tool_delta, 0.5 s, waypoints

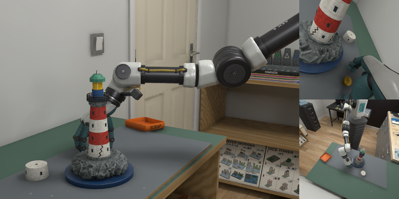R -154 386 1052, -1 100 1, -85 0 -53, 69, tips 15 5 124, 24 89 126, 6 89 125, -10 40 65, -21 39 59. Base. Camera 1268, 0 22 97, 100 -1 0

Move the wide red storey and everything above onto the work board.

R524509426490553526500t500499500i500500500m500500500r500500500l500500501 B500500500
